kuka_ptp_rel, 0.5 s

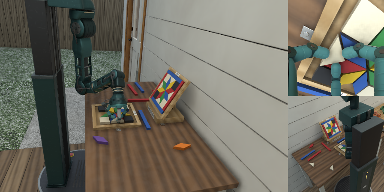R joints 35 -7 132 -29 -95 -143, 274 -203 845, -1 -1 -100, -12 99 -1, 26, tips 0 -22 136, 18 10 137, -18 10 137. Torso joints 662. Base. Camera 236 -1141 1431, 17 89 -42, 99 -14 9

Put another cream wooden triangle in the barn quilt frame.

PTP_REL {A1 -0.04, A2 -0.13, A3 -0.14, A4 -0.02, A5 0.22, A6 0.16}
GRIP(36.2)
SET_thumb({thumb_x 0.0, thumb_y -2.2, thumb_z -0.1})
SET_index({index_x 4.4, index_y 3.3, index_z -0.5})
SET_middle({middle_x -4.5, middle_y 2.9, middle_z -0.3})
